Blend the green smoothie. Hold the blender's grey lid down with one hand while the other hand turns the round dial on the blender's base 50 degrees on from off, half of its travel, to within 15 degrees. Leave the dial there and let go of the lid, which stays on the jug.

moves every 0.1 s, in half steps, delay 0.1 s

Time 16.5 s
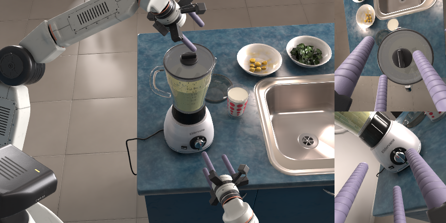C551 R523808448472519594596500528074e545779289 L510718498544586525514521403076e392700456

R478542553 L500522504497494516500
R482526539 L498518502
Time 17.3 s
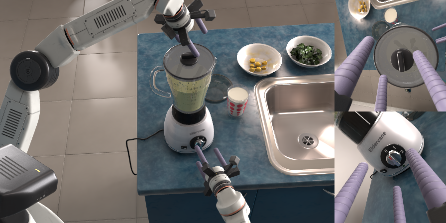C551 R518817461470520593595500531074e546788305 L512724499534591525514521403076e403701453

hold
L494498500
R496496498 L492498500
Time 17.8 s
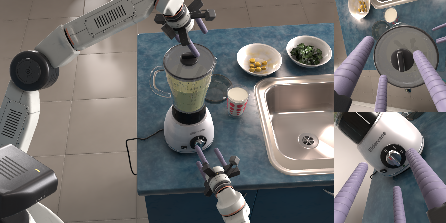C551 R518817461470520593595500530074e546787305 L512724499534591525514521403076e402701453

hold
hold
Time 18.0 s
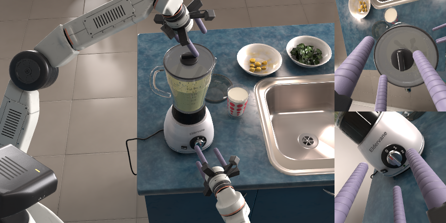C551 R518817461470520593595500530074e546787305 L511724499534591525514521403076e402701453

R496504510500498500484 L498514498
R493510520500496500465 L498528498
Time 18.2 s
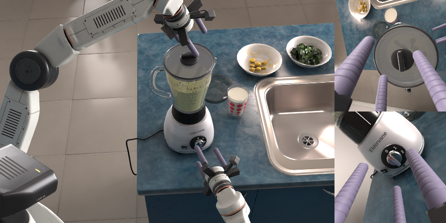C551 R518817462470520593595500531074e546788306 L512725499534591525514521403076e402701453

R489512530500496500500 L498540502
R488510534500498500476 L498544504
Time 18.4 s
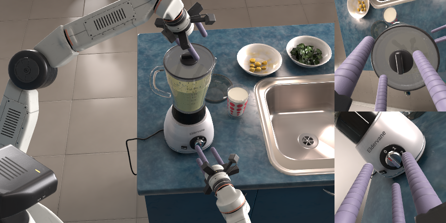C551 R517819465468520593594500533039e545790309 L512730499534591525514521403076e400702455

R489508530500498500500 L498540502
R489504524 L500530498
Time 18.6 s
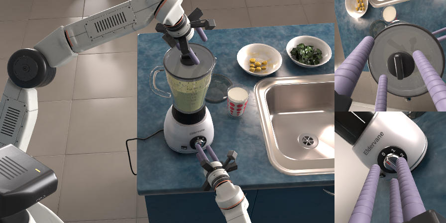C551 R516820468467520592594500533034e545791311 L512734499534591525514521403076e399703456

R491502516 L498520498500500500500
R494500508 L498516498
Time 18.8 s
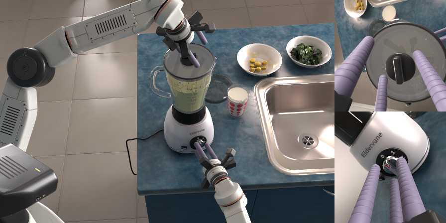C551 R515821470467519592594500534034e545792315 L512736500535590525514521403076e398704458

R498500504
hold
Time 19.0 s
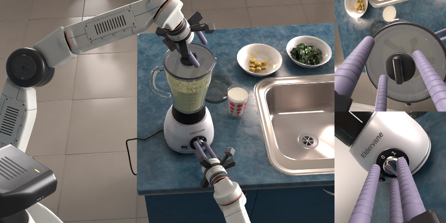C551 R515821471467519592594500534034e545792315 L512736500535590525514522403076e398704458

hold
R500498500500500500475
hold
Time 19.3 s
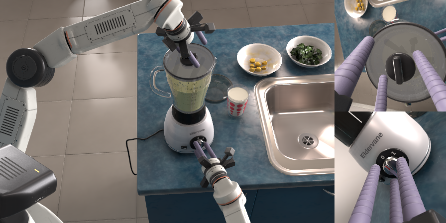C551 R515821471467520592594500534034e545792315 L512736500535590525514521403076e398704458

R498498500
hold
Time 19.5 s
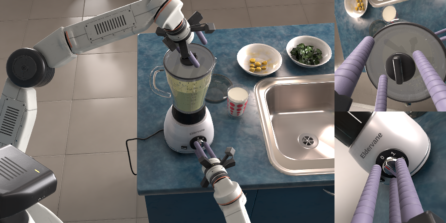C551 R515821471467519592594500534020e545792315 L512736500535590525514521403076e398704458

hold
hold
